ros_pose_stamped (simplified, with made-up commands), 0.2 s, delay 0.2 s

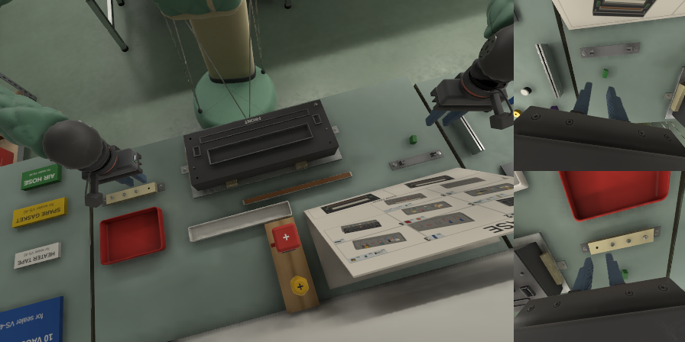R 770 -120 76, 0 0 -100, 23 -97 0, 25. L 660 636 104, 0 0 -100, -8 -100 0, 28. Camera 976 240 665, -34 -7 -94, 1 100 -8
right_pose: {position: {x: 0.7699, y: -0.1198, z: 0.0756}, orientation: {x: -0.993, y: -0.115, z: 0.002, w: 0.001}}
right_gripper: {position: 0.0245}
left_pose: {position: {x: 0.6603, y: 0.6360, z: 0.1043}, orientation: {x: -0.999, y: 0.042, z: 0.001, w: 0.001}}
left_gripper: {position: 0.0277}

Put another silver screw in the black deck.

right_pose: {position: {x: 0.7820, y: -0.1489, z: 0.0407}, orientation: {x: -0.993, y: -0.114, z: 0.001, w: -0.002}}
left_pose: {position: {x: 0.6606, y: 0.6365, z: 0.1032}, orientation: {x: -0.999, y: 0.042, z: 0.001, w: 0.001}}
